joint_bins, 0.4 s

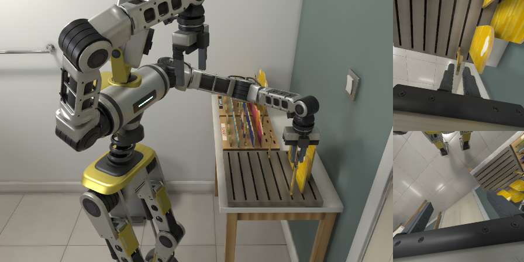R joints 155 11 -102 84 -28 100 -109, 279 1 558, 0 0 -100, 0 100 0, 110. L joints 68 34 -57 70 65 -102 -34, 549 261 190, 0 1 -100, 88 47 0, 19. Torso joints 459. Base. Camera 711 -759 927, -41 74 -54, 88 48 -1

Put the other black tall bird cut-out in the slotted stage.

128 128 128 128 128 128 128 255 126 127 128 126 127 131 127 43 128 128 128 128
